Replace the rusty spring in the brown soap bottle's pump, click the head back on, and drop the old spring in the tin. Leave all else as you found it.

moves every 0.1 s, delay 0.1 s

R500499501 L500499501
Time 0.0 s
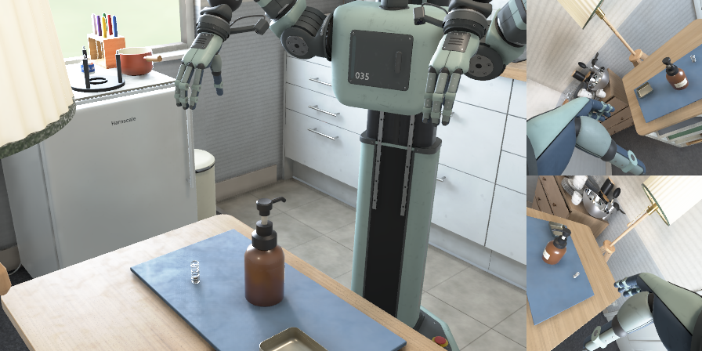C523 R470578523499600500451500413081t513490603i518589604m503590605r489590602e474513611 L565569473500600501549500587080t513510603i518411604m503411605r489410602e638516523

B502503498
B507509492
B514518483
B521528474
B528536467
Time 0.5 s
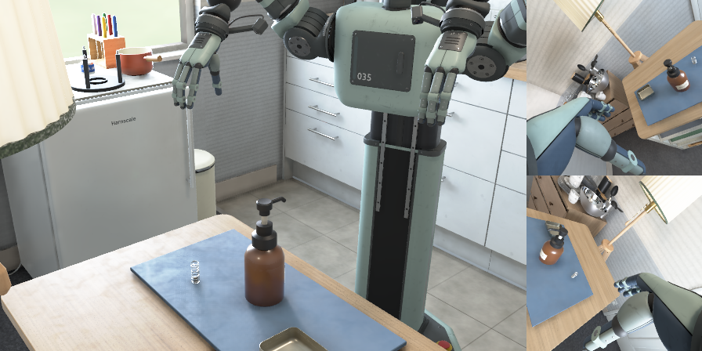C523 R468578521499600500448500415081t513490603i518589604m503590605r489590602e477513607 L562568467500600500552500585080t513510603i518411604m503411605r489410602e637516512

B534543462
B538547457
B540551453
B542553450
B543553450
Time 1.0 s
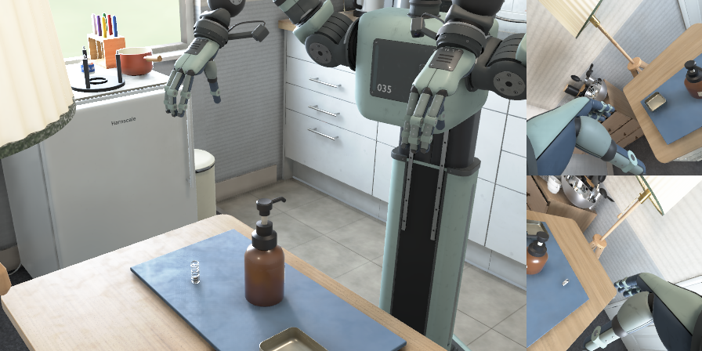C523 R467578508499600501435500424081t513490603i518589604m503590605r489590602e489513594 L550569441500600501565499576080t513510603i518411604m503411605r489410602e632516474

B542551452
R501500501 B539549455
B536545459
B530538464
L501498504 B524531471
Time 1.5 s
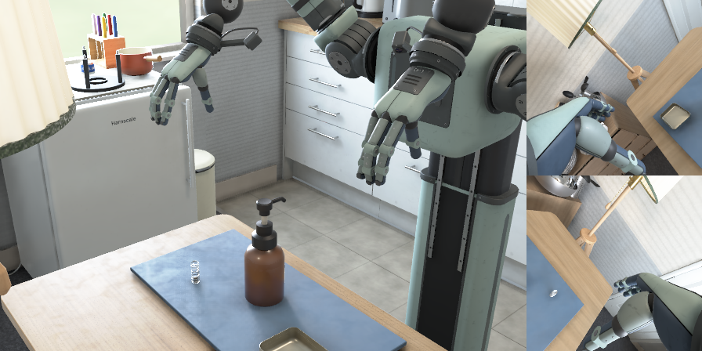C523 R463578497499600501424500436081t513490603i518589604m503590605r489590602e498513579 L534569416500600501576499564080t513510603i518411604m503411605r489410602e620516438

B517523479
B511514487
hold
hold
hold
